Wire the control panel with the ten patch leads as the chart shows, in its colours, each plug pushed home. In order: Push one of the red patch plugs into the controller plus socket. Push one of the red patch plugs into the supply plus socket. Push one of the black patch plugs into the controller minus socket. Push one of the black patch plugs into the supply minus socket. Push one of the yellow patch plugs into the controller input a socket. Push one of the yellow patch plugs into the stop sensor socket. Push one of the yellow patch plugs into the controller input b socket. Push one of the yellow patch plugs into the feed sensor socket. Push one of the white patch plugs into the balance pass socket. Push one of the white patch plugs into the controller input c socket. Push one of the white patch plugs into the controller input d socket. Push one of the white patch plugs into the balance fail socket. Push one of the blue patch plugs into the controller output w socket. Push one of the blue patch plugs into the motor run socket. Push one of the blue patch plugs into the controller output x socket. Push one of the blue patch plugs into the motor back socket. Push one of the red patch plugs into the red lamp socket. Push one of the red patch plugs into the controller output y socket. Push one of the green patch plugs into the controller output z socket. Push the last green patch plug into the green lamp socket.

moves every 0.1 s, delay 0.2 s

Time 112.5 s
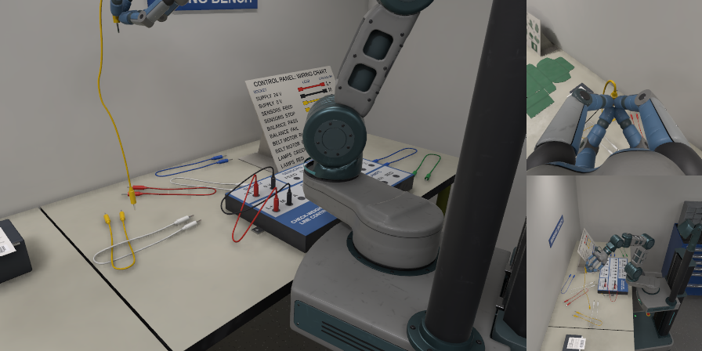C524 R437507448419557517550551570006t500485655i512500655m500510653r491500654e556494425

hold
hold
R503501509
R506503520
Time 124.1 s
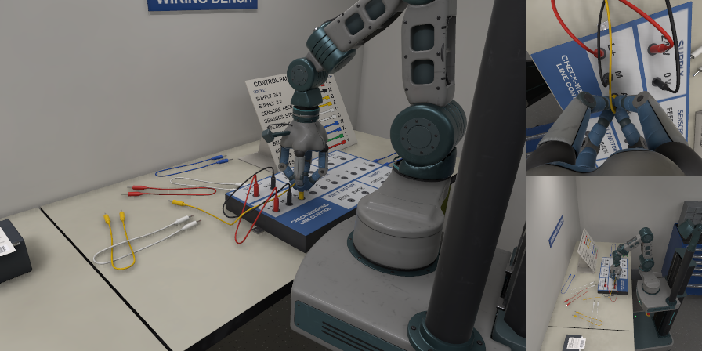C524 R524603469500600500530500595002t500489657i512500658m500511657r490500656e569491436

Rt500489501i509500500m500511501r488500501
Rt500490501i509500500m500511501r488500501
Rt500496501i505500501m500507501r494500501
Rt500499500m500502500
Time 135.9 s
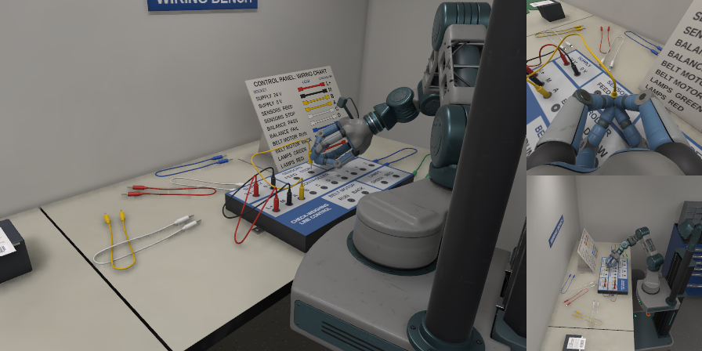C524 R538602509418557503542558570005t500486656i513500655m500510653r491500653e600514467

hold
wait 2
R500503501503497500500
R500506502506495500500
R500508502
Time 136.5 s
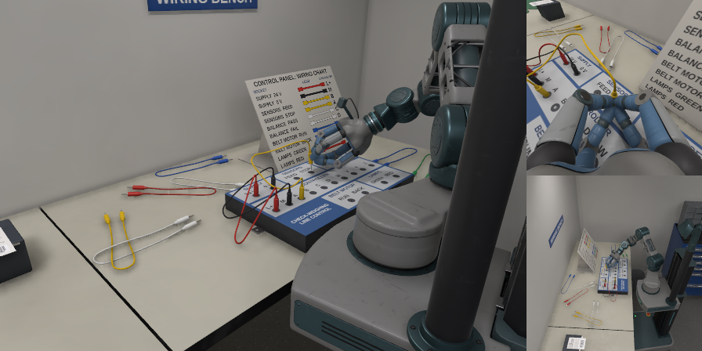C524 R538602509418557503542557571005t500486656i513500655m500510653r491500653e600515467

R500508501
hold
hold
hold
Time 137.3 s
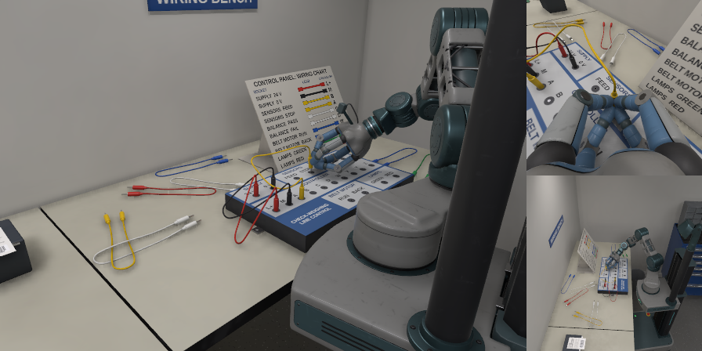C524 R539606509419558502540553575005t500486656i513500655m500510653r491500653e600516468

R500506500499500494500t500515491i477500485m500481488r519500487
R499505500499500495500t500518489i473500481m500477484r522500484
R500503499t500515491i477500485m500481488r518500488
Rt500518489i474500481m500478484r521500484
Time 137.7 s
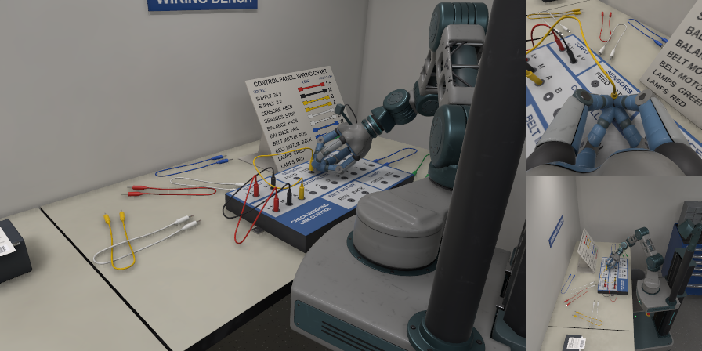C524 R539607509423564502544551574005t500486656i513500655m500510653r492500653e598514467

Rt500520487i470500478m500474481r525500481
Rt500523485i467500474m500471478r528500478
Rt500524484i465500472m500470476r529500476
R500501500
R500499500
R500498500
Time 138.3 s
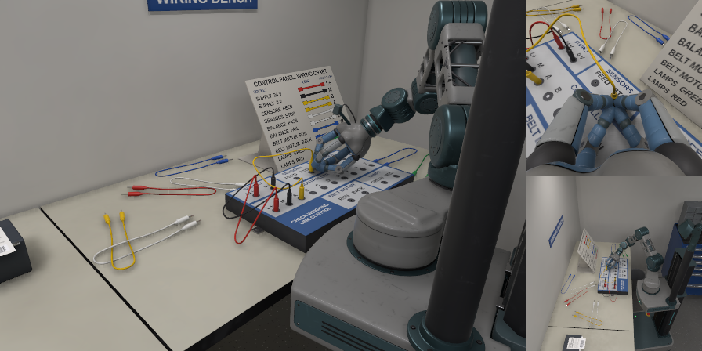C524 R539607509424565502545550574004t500486656i513500655m500509653r492500653e598514467

R500497499t500522485i468500475m500473479r526500479
Rt500517490i475500483m500479486r520500486
Rt500511494i482500489m500487492r512500492
Rt500514492i479500487m500484490r515500490
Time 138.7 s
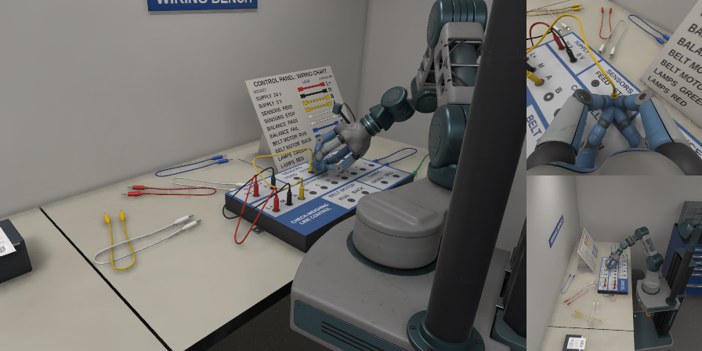C524 R539607509424565502546550573004t500486656i513500655m500509653r492500653e598513466

Rt500516490i475500483m500480486r519500486
Rt500520487i470500478m500474481r525500481
R500502500t500523485i467500474m500471477r528500478
R500504500t500524484i465500472m500470476r529500476
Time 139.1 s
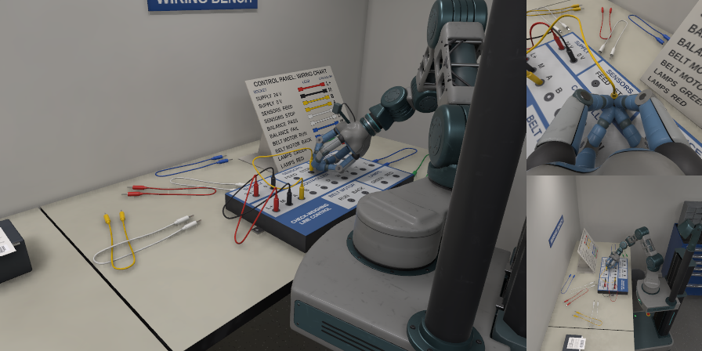C524 R539607509424565502546550573005t500486655i513500655m500510653r492500653e598513466

hold
Rt500523484i466500473m500471477r528500477
R501502500t500522486i468500476m500473479r526500480
R501501500t500521487i469500477m500474480r525500481
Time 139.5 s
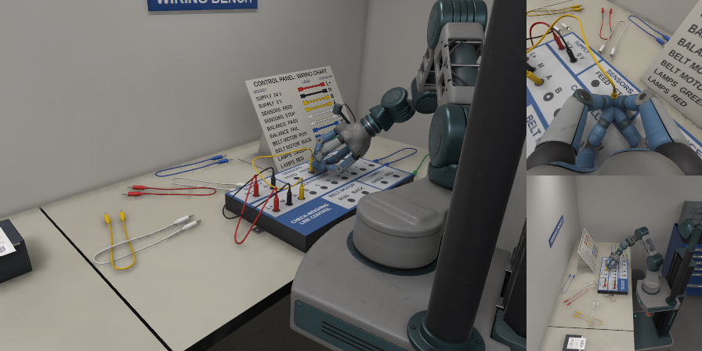C524 R539607509424565502545550574004t500486655i513500655m500509653r492500653e598513467

Rt500515491i477500484m500481487r517500488
R500500500t500501498i495500496m500499498r499500499
R500498500t500492502i508500502m500512504r486500505
R499494500500500497500t500490502i511500502m500513504r485500504
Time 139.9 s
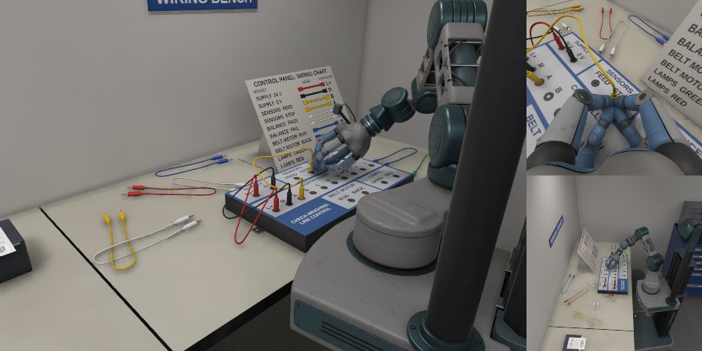C524 R539607509424565502545550573005t500486655i513500655m500510653r491500653e598513467

R495490499499499484500t500490503i512500503r488500504
R491489499499499469500t500496501i506500502
R488489500499500462500
R489490500499501461500t500502500i499500500
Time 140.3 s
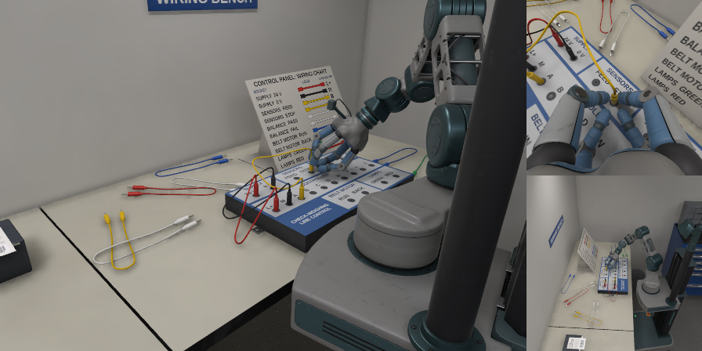C524 R538604509441580501555540574027t500476658i524500658m500522657r478500657e589504460

R489492501500500460500t500506498i491500496m500492497r508500497e451489487
R489494501500500462500t500505500i494500500m500496500r505500500
R492496499500501476500t500505500m500496500
Rt500503501i498500502m500498502r502500502
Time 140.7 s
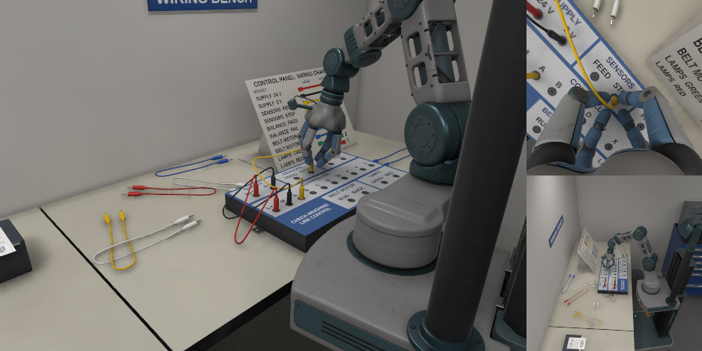C524 R535601509492600500568506573019t500480657i519500656m500518656r482500656e569498455

Rt500505500i496500500m500497501r504500501
Rt500505500i494500500m500496500r505500500
R498500500t500505500i494500500m500495500r506500500
Rt500505500i497500500m500495500r506500500
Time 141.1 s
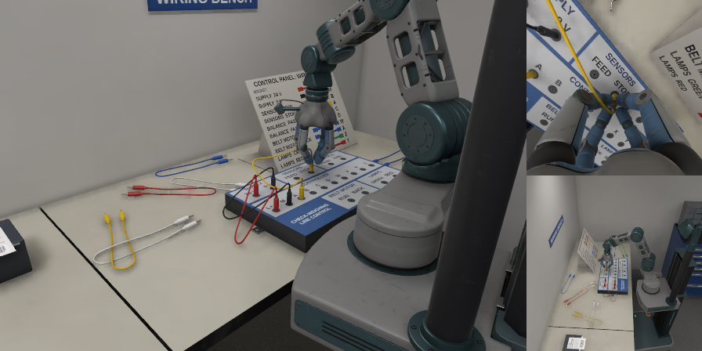C524 R535601509499600500569500573012t500485657i515500658m500516658r485500658e565498455

Rt500501500i501500500m500495500r505500500
Rt500502499i498500499m500498499r503500499
Rt500507496i488500495m500491495r510500494
R500501500500503500500i488500495
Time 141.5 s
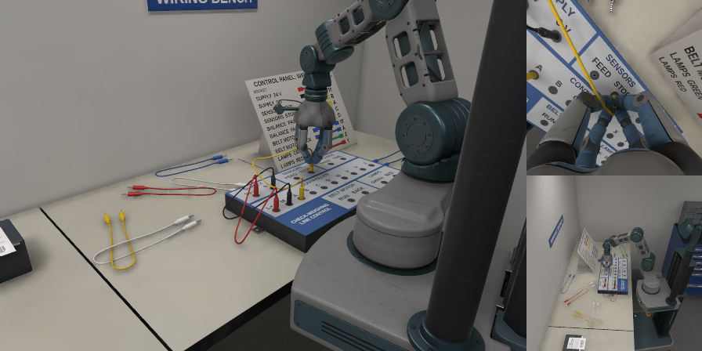C524 R534601509500600500569500573007t500487658i514500658m500513658r488500659e565498455

R500501500500521500500
R500501500500541500500t500505498r508500496
R500501500499551500500
R500501500499549500500
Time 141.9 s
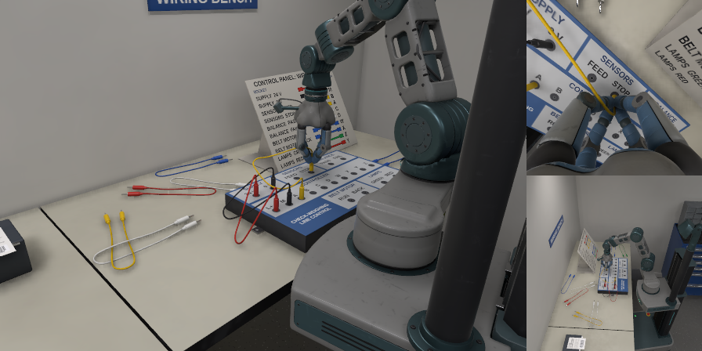C524 R534601509500600501588500548003t500490657i512500658m500511657r490500657e565498455

R500503500500531500500
R501505500
R501507499500502499500
R500509500
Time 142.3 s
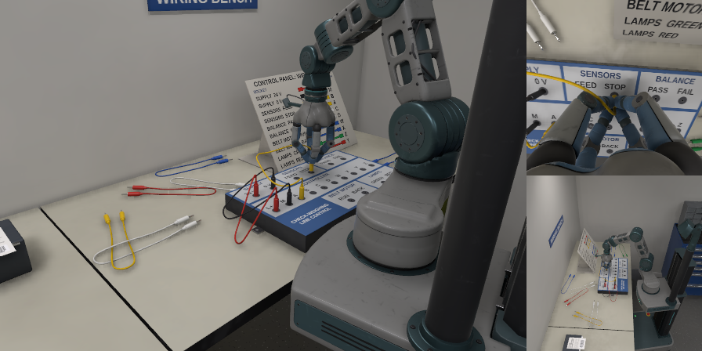C524 R534601509500600501600500503002t500490657i512500658m500511657r490500657e564497455

R500510499
R501510500
R501508500
R501508500499499500500
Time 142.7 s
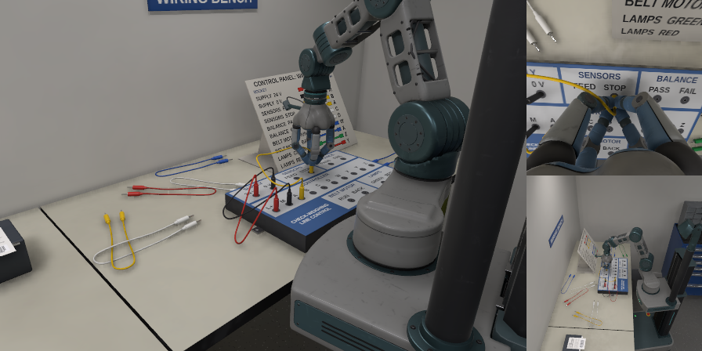C524 R534603509500600501600500502002t500490657i512500658m500511657r490500657e563498456

hold
hold
R501504499
R501501499t500502499i495500497m500496498r504500498
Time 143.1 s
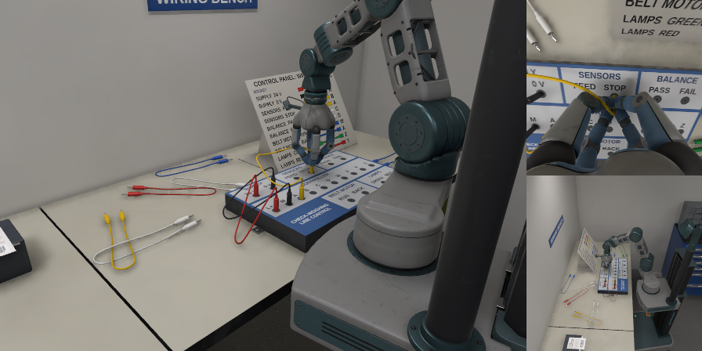C524 R534603509500600501600500503002t500490657i511500658m500511657r490500657e563498456

R501500500t500494500i504500499m500505500r495500500
Rt500489500i509500499m500510500r489500500
Rt500489501i510500500m500511501r488500501
Rt500491501m500508501r491500501
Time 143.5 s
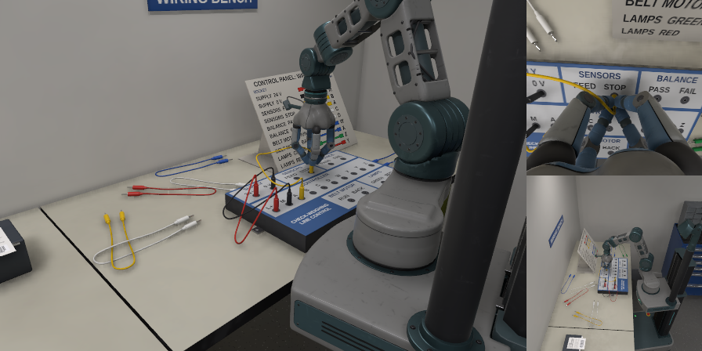C524 R534603509500600500600500503011t500485657i515500657m500515657r486500657e563498456

R499500500t500494500r496500500
R499499500t500495500i503500500m500502500r498500500
R499496500
R500492500i501500500r499500500
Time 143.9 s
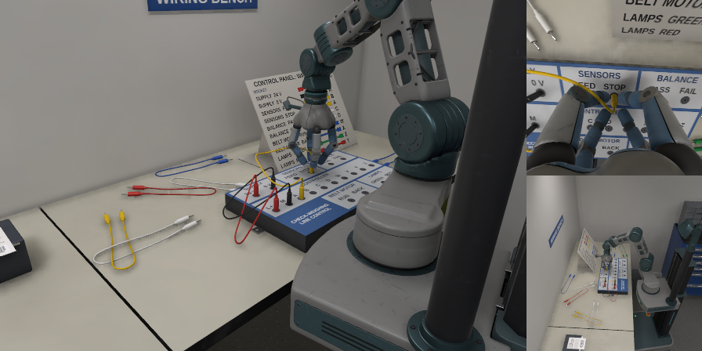C524 R534603509500600500600500503028t500475657i522500658m500522658r478500658e563497456

R500486500
R500481500t500501500
R500474500t500502500
R499471499500499500500t500505500i497500500m500498500r502500500
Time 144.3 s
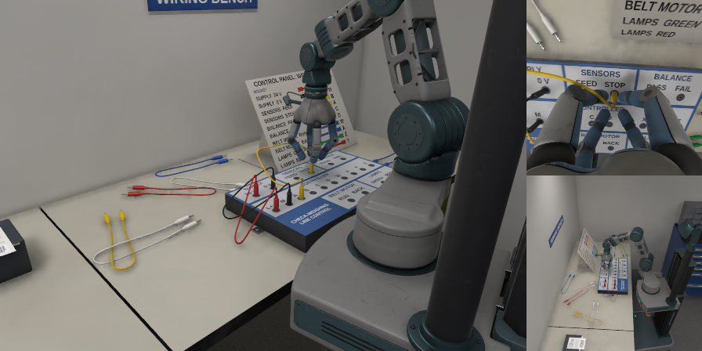C524 R534597509500600500600500503030t500474658i524500657m500523657r477500658e564496453

R492477496501495500500t500505498i491500497m500491497r509500497
R482486493502489500500t500503500i498500500m500498500r502500500
R473491489504482501500t500507497i490500496m500490496r510500496
R467493486505476501500t500499501i502500501m500502501r498500501e497499490
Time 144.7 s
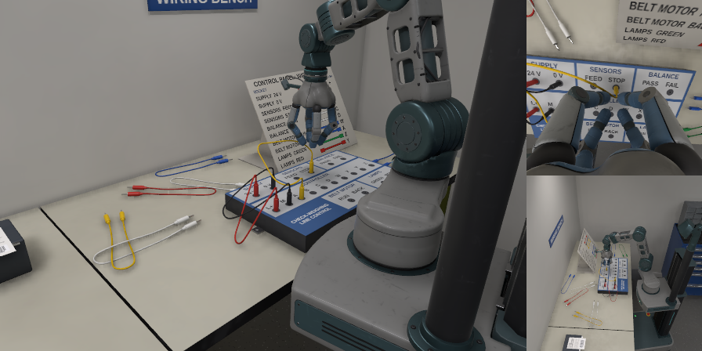C524 R531587507499600502599500511020t500479657i518500656m500518656r482500656e565494449

R463494485506473501500t500499501i503500501m500503501r497500501
R462496485506474500500
R460498484506474499500
R460499484506474499500
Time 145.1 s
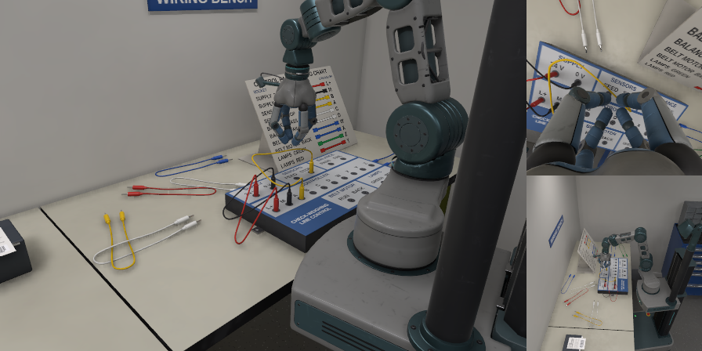C524 R515584501496599510588499547022t500479658i520500657m500519657r480500657e562493445

R461499484506474499500
R460500484507475498500
R459500484507475498500
R459501483507475497500
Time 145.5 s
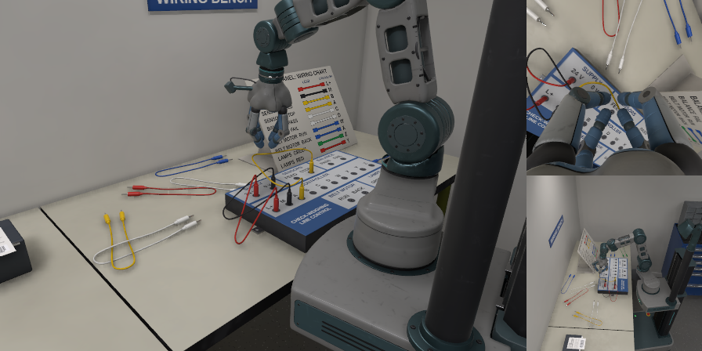C524 R498584495494598517564491576023t500479658i521500657m500520657r479500657e556493443

R460502483507476497500
R460503483508476497500
R459503484508476496500
R459503483508476495500
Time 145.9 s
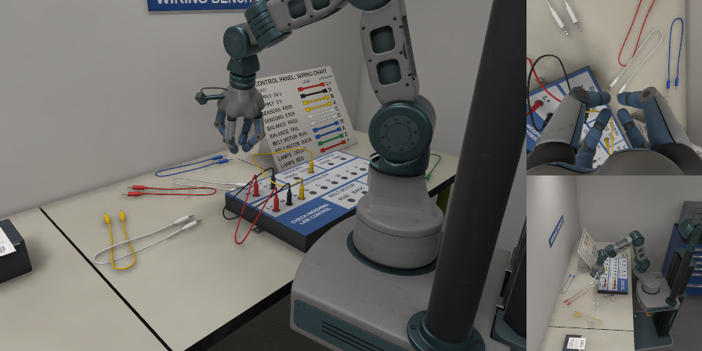C524 R481585488490596525531479593023t500479658i521500657m500521657r479500657e546494442

R459504483508476495500
R459505484508476495500
R459505484509476494500
R460506484509477494500
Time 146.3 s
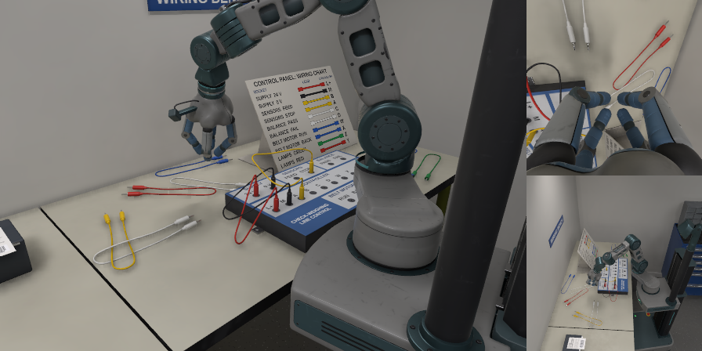C524 R463586481487594532495467594023t500479658i521500657m500521657r479500657e532496440

R460507483509477494500e467512491
R461508484509477493500
R461508484510477492500
R460509484510477492500
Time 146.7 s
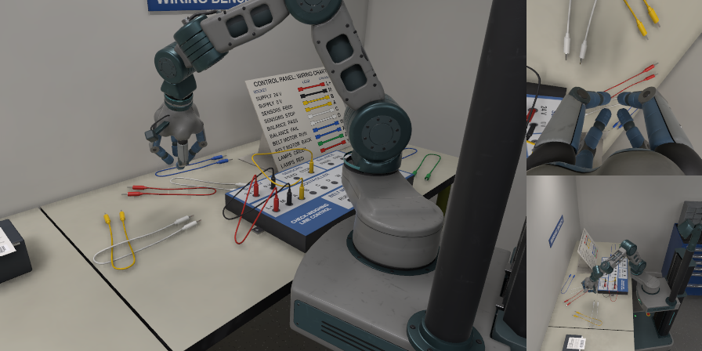C524 R445589474485591539459458581023t500479658i521500657m500521657r479500657e518500437

R461511484510477491500
R463512485511477491500
R464514485511477491500
R466515486510478490500
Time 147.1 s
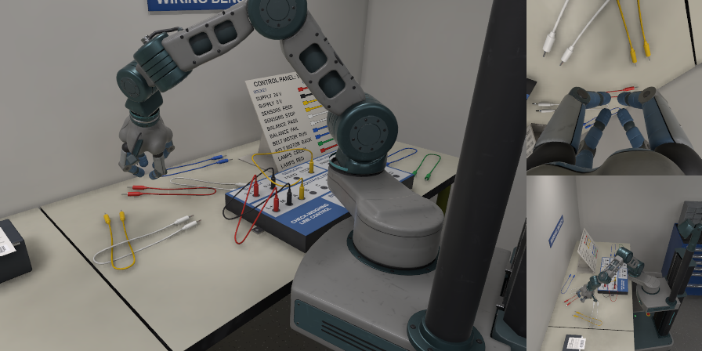C524 R428594468482587546429456555023t500479658i521500657m500521657r479500657e502506431

R472516489508483492500
R479515491506489495500
R489510495503494498500
R497505499
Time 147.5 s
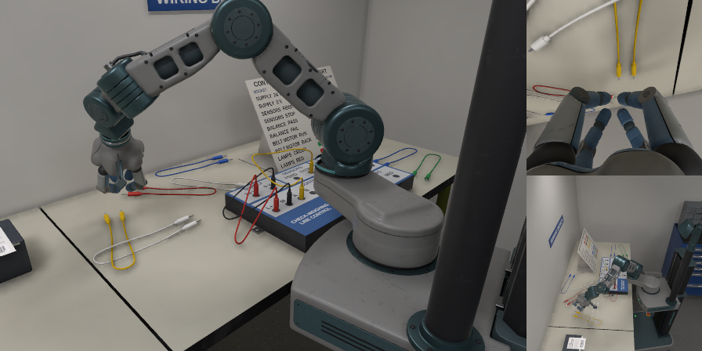C524 R416600463480583551413461530023t500479658i521500657m500521657r479500657e489513425

hold
hold
hold
R501514499508500503500
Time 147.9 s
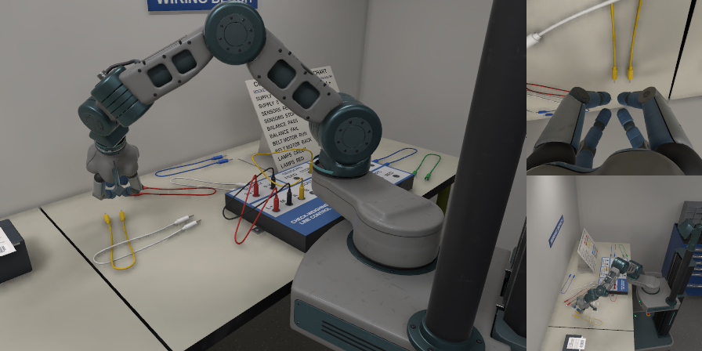C524 R415602462479583552412461528023t500479658i521500657m500521657r479500657e488513424

R501529498515501506500
R500535497518500507500e484533476
R500532498517500507500e484534476
R502525500511500505500
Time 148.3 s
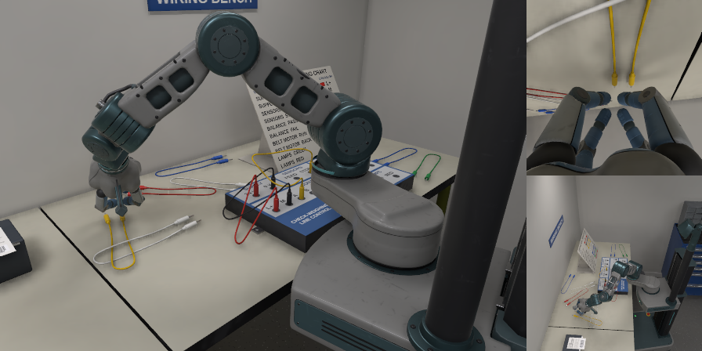C524 R415611462474572565415451521023t500479658i521500657m500521657r479500657e484521418

R500517499
R500508500
R501503500
hold
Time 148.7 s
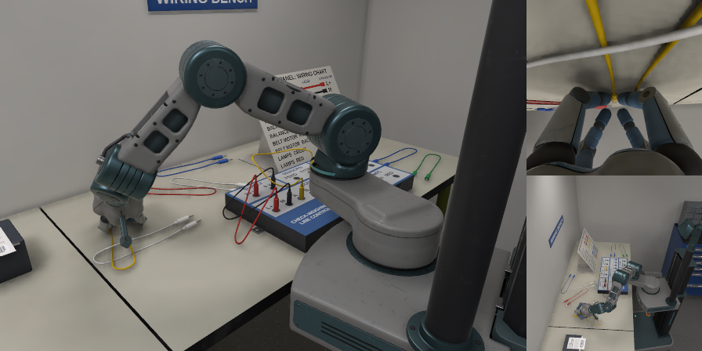C524 R415618462471564572418445516021t500480657i520500657m500521657r479500657e480528414

Ri501500501
Rt500504501i502500501m500496501r504500501
Rr504500500
Rt500499500m500495500r505500500
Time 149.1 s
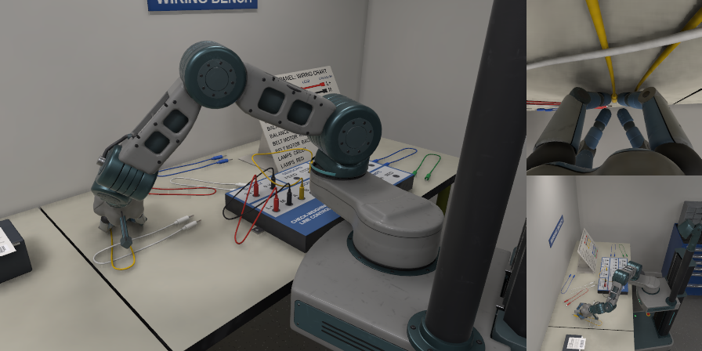C524 R415618462471564572418445516020t500481657i520500657m500520657r480500657e480528414

Rt500511494i484500493m500485492r516500492
Rt500520488i471500483m500472482r528500482
Rt500529482i460500471m500463471r537500471
Rt500522487i468500479m500474481r526500481
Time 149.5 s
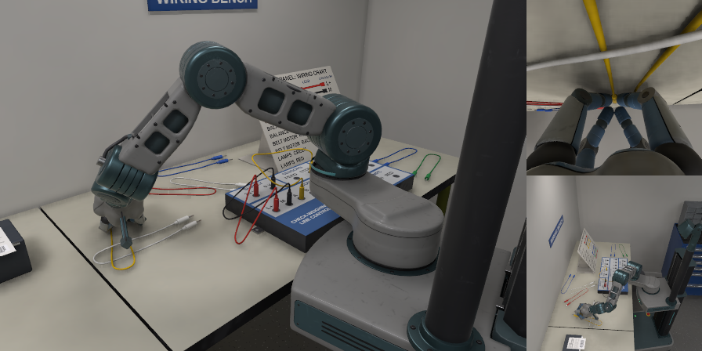C524 R415618462471564571418445516006t500485656i517500656m500510654r491500654e480529414

Rt500514493i478500487m500483489r517500489
Rt500517491i474500484m500479486r521500486
R500498500t500519488i471500480m500476482r525500482
R500495500t500522485i467500476m500472478r528500478
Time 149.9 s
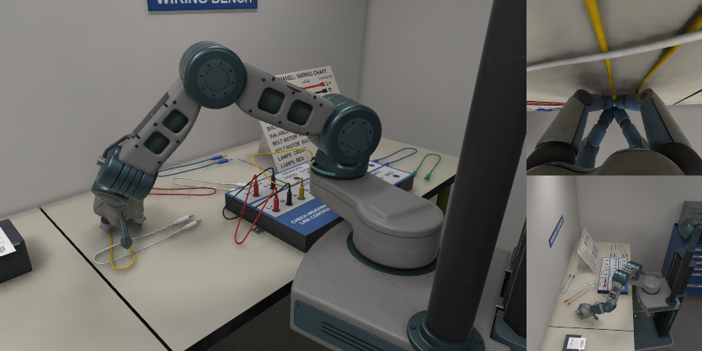C524 R415618462471564572418445516003t500487656i514500655m500509654r491500654e480529414

R500489500t500521486i468500477m500473479r527500479
R500485500t500516490i475500484m500480486r520500486
R500483500t500510495i483500491m500488493r512500493
R500484500i484500491m500489493r511500493
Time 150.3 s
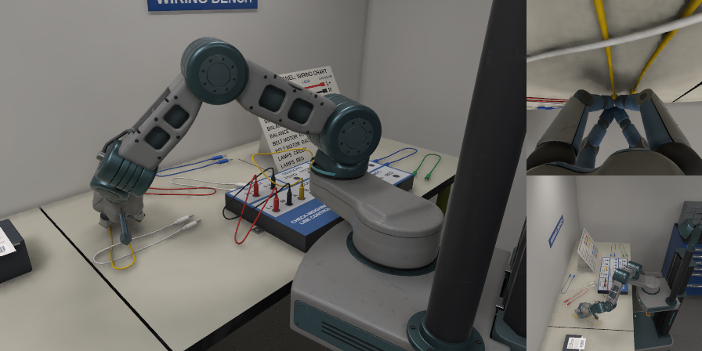C524 R415614462471564571418446516003t500487656i514500655m500509654r491500653e481526414

R500490500
hold
R500499501
hold
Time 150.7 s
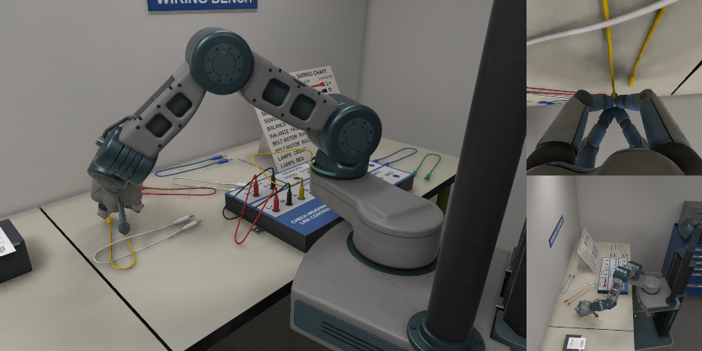C524 R415610462471564571418446516003t500487656i514500656m500510654r491500654e482523414

hold
hold
R495494511
R490486524499501502500
R485479536495503505500
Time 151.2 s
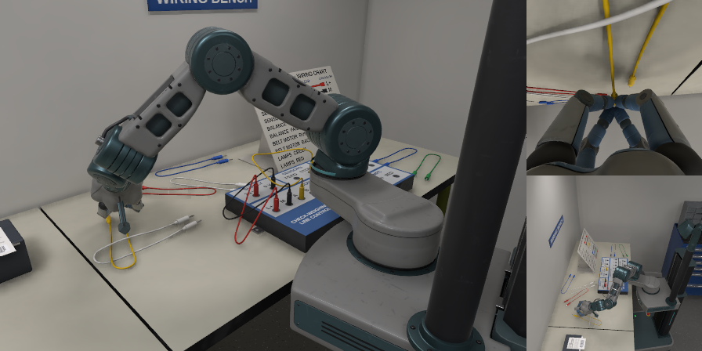C524 R415609463471564571417446516003t500487656i514500656m500510654r491500654e482523415

R484474542492504509500
R489469544490505511500t500511493i481500489m500486491r514500491
R496466540489505512500t500514492i477500486m500482488r518500488
R508462532489505512500t500517490i474500483m500478485r522500485
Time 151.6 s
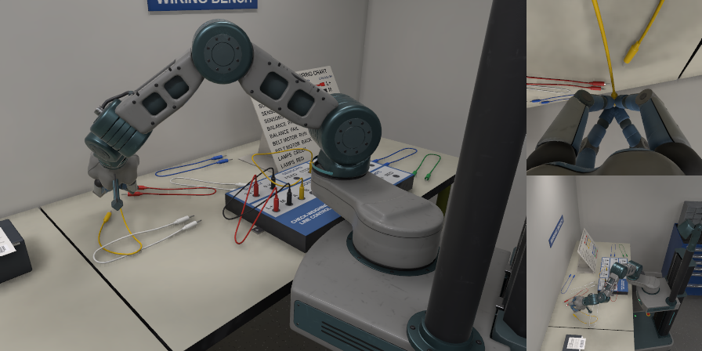C524 R409600478469567568424440524003t500487656i514500656m500510654r491500654e486518428

R520460524488506512500t500516490m500479486r521500486
R528461517487506512500t500513493i478500487m500483490r517500490
R532463513487506512500t500514492i477500486m500482489r518500489
R534464510486507512500t500517490i473500482m500479485r521500485
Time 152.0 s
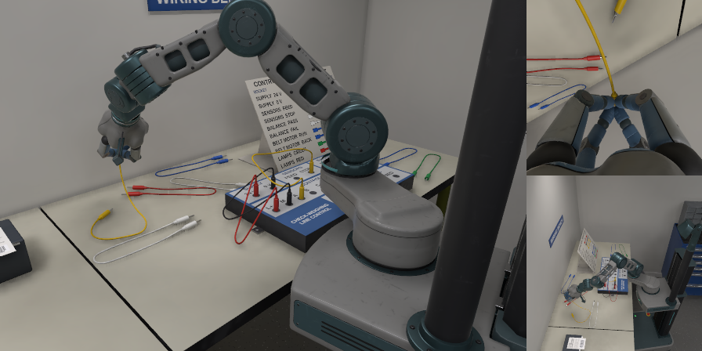C524 R414584491462572559438433542003t500487655i514500656m500509654r491500654e502507438

R535466508485507512500t500519488i470500479m500475481r525500481
R537469506485508511500t500522486i467500475m500472478r528500478
R539472504485508511500t500524483i463500471m500469474r531500474
R541477501484508511500
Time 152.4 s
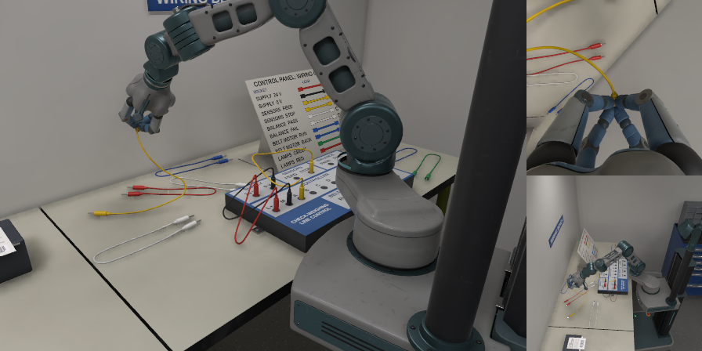C524 R428569495454575548456434561002t500487655i514500656m500509654r491500654e524498442

R544482500483508510500
R545487497483508510500
R546490495483508510500
R547494493482508509500
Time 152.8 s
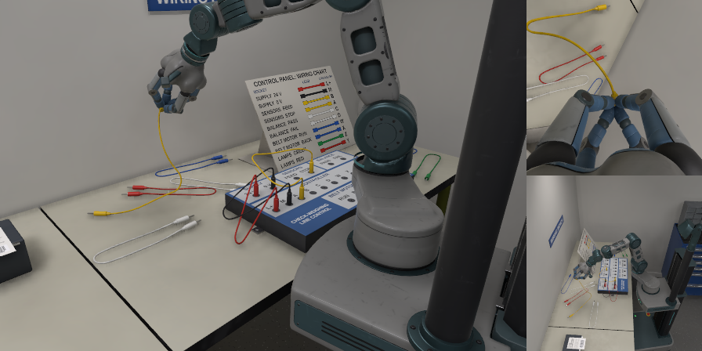C524 R446559495447576537475444579002t500488655i515500656m500508653r492500653e547493442

R547497493481508509500
R546500492481508509500
R546501491482507508500
R547502490481507507500
